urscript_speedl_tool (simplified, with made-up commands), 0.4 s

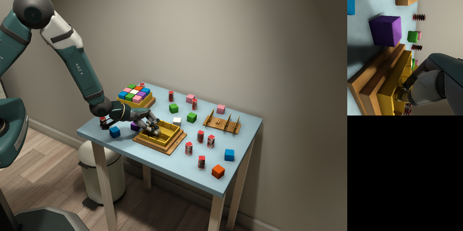R -52 705 865, 69 65 -33, 47 -6 88, 0, tips 15 43 125, 16 55 126, 6 43 69. Base. Camera 743, 1 59 81, 100 -2 0

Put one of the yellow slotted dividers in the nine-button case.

speedl(in_tool([0.003, -0.007, 0.002, 0.00, 0.00, 0.00]), a=5)
rq_move(255)
set_thumb([0.000, 0.000, 0.000])
set_index([0.000, 0.000, 0.000])
set_middle([0.000, 0.000, 0.000])
set_base([0.000, 0.000, 0.000])
